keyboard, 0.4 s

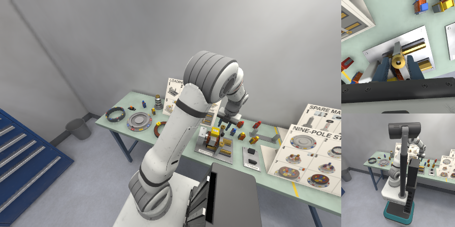R 327 554 448, 1 100 0, 77 -1 -63, 37. Base. Head -69 44. Camera 691, 0 70 71, 100 0 0

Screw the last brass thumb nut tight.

> r1 q41
